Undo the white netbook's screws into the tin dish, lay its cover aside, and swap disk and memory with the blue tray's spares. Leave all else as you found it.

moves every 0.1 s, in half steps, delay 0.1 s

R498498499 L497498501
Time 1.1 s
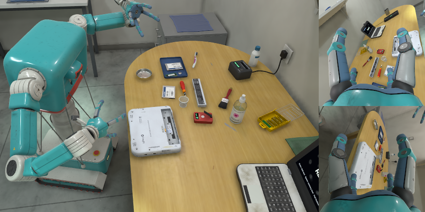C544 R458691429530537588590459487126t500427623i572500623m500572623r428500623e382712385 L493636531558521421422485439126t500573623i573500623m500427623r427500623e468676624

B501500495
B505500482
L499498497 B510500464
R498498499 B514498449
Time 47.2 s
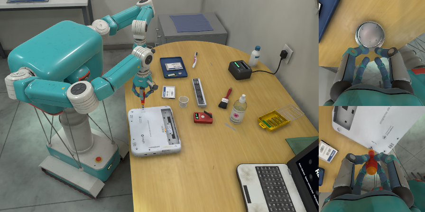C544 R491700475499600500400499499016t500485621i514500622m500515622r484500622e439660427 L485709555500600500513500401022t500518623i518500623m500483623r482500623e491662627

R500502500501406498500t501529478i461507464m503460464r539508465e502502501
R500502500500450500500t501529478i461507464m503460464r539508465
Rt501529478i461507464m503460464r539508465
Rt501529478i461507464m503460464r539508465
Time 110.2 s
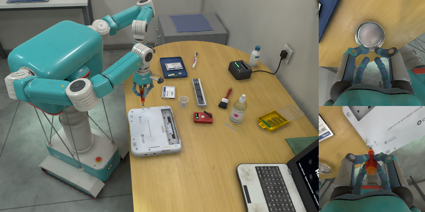C544 R491697475499600500403499477017t500484622i514500622m500514622r484500622e438657427 L485709555500600500513500401022t500518623i518500623m500483623r482500623e491662627

R499498504497608501500t501527481i464507470m505461463r535509473
R499500504500608500500t501529478i461506465m504458458r538508469
R499500502500608500500t501530476i460506462m504458457r539507466e498492499
R497500501499608502500i460506463m504460461r539508467
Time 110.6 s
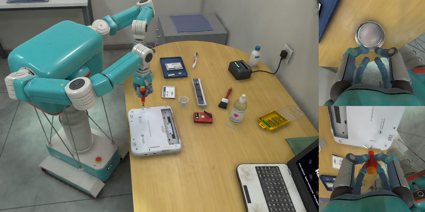C544 R491698475499600501416499554016t500484622i514500622m500514622r484500622e438656427 L485709555500600500513500401022t500518623i518500623m500483623r482500623e491662627

R497498501499608502500i461506463m505461464r539508467
R499498502500608500500i461506463m505461464r539508467e498490499
R500500500500606500500i461506463m505460462r539508466
R499500502499606502500i460506463m505460462r539508467
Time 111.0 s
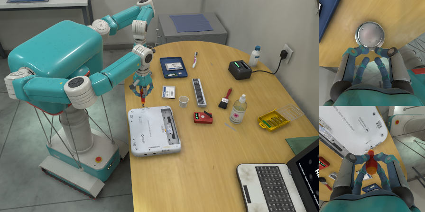C544 R491698475500600501479499598016t500485621i514500622m500515622r484500622e437654427 L485709555500600500513500401022t500518623i518500623m500483623r482500623e491662627

R499500502499608502500i460506463m505460462r539508467e496488500
R499500502499608502500i461506463m505460462r539508466
R497500501500610500500i461506463m505460462r539508466
R498502499500602500500i461506463m505460462r539508466
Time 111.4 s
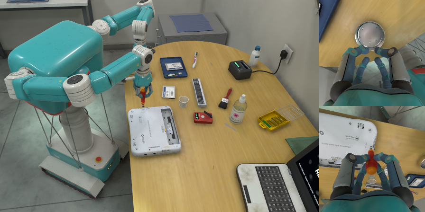C544 R491699475500600501555499583016t500485621i514500622m500515622r484500622e437651427 L485709555500600500513500401022t500518623i518500623m500483623r482500623e491662627

R500504500500564500500t501530477i460506463m505460462r539508466
R499504502499532502500i461506463m505460462r539508466
R497502501499552502500t501528479i462507466m505462466r537508470e500492504
R498500499500592500500t501523485i468508475m506468475r530510478
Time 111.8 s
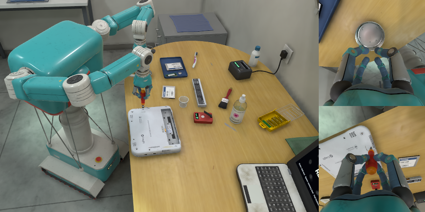C544 R491701475500600501587499550016t500485622i514500622m500515622r484500622e437651427 L485709555500600500513500401022t500518623i518500623m500482623r482500623e491662627

R498496499500612500500t501524484i467508475m506466473r531509478e497482503
R500498500499616502500t501526481i464507470m505460463r534509473
R500496500499618502500t501529478i461506465m504458457r538508469
R497496501500618500500t501530476i460506462m504458457r539508466e496482505
